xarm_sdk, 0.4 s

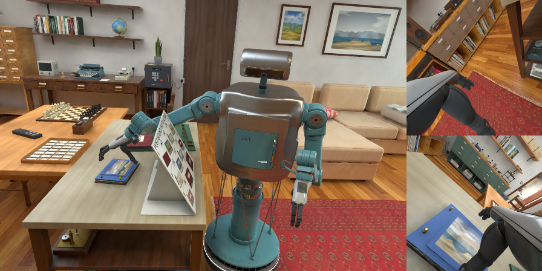R 394 -569 852, -3 -2 -100, 19 -98 1, 96, tips 15 -32 111, 21 125 112, 4 124 113. L 368 195 760, -17 0 -99, -99 0 17, 96, tips 15 12 123, 21 -106 124, 4 -106 125. Base. Camera 1286 27 1388, -91 -22 -36, -26 96 6
right.set_servo_cartesian([394.3, -568.5, 852.2, 179.2, 1.6, 10.7])
right.set_gripper_position(850)
right.move_thumb(15.4, -31.9, 111.0)
right.move_index(21.2, 124.9, 112.0)
right.move_middle(4.2, 124.3, 112.6)
left.set_servo_cartesian([368.3, 194.7, 759.6, 170.4, -0.1, -90.0])
left.set_gripper_position(850)
left.move_thumb(15.1, 12.0, 123.1)
left.move_index(21.2, -105.7, 124.2)
left.move_middle(4.1, -106.2, 125.3)
base.move(0.0, 0.0, 0.0)

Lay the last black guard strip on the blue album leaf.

right.set_servo_cartesian([394.3, -568.5, 852.0, 179.2, 1.6, 10.7])
right.set_gripper_position(648)
right.move_thumb(17.4, -13.1, 123.0)
right.move_index(15.2, 105.7, 123.8)
right.move_middle(5.6, 43.7, 75.0)
base.move(-0.1, 0.2, 0.0)
